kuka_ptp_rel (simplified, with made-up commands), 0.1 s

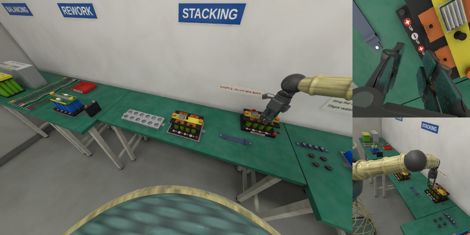R joints 137 56 31 104 -69 -68 -3, 708 -434 146, 1 1 -100, 57 -82 0, 32. Torso joints 591. Camera 131 12 643, 70 12 -70, 17 -99 0

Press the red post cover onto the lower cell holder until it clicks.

PTP_REL {A1 0.09, A2 1.09, A3 -0.31, A4 -2.04, A5 -0.01, A6 -0.85, A7 -4.53}
